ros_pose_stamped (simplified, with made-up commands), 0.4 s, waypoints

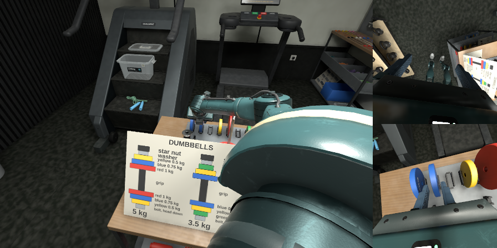R 505 -655 98, 30 -51 -81, -86 -51 0, 30. L 547 180 496, 0 0 -100, 0 -100 0, 110. Base. Head -49 39. Camera 86 -65 656, 51 -59 -63, -75 -66 0
right_pose: {position: {x: 0.5047, y: -0.6546, z: 0.0984}, orientation: {x: 0.825, y: -0.472, z: 0.268, w: 0.154}}
right_gripper: {position: 0.0301}
left_pose: {position: {x: 0.5470, y: 0.1797, z: 0.4962}, orientation: {x: 1.000, y: 0.000, z: 0.000, w: 0.000}}
left_gripper: {position: 0.1100}
base: {forward: 0.0000, left: 0.0000, turn_left: 0.000}
head: {pan: -0.852, tilt: 0.679}

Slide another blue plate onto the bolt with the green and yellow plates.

right_pose: {position: {x: 0.5116, y: -0.6673, z: 0.0777}, orientation: {x: 0.825, y: -0.472, z: 0.269, w: 0.154}}
left_pose: {position: {x: 0.5469, y: 0.1796, z: 0.4964}, orientation: {x: 1.000, y: 0.000, z: 0.000, w: 0.000}}
base: {forward: -0.0003, left: -0.0002, turn_left: -0.001}
head: {pan: -0.847, tilt: 0.677}
